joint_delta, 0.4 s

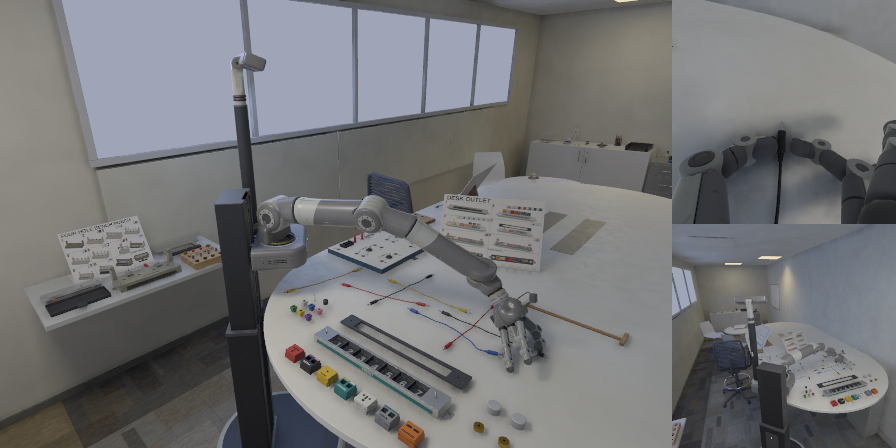R joints 33 77 18 46 -91 37 155, 841 -501 11, 43 -63 -65, -75 -64 13, 14, tips 0 -20 158, 30 124 157, 0 17 160, -30 124 157. Torso joints 973. Base. Camera 197 -1453 798, 5 94 -35, 100 -7 -2

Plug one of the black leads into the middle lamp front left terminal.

R500500500500500499501489t500505500i500500500m500493500r500500501
